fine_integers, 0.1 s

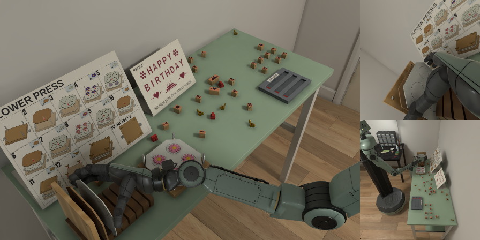R 80 762 112, -75 65 -12, 65 76 0, 115, tips 19 -37 132, 27 149 133, 6 149 134, -16 150 129. Base. Camera -359 512 823, 72 4 -69, 5 -100 -1
8024,76183,11242,-5984,-16126,-5342,11520,1941,-3701,13224,2700,14858,13252,551,14876,13372,-1601,14956,12945,0,0,0

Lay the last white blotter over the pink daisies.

8092,76080,11231,-5981,-16127,-5340,11520,1938,-3501,13376,2702,14658,13404,551,14675,13525,-1601,14705,13098,-2,-1,3
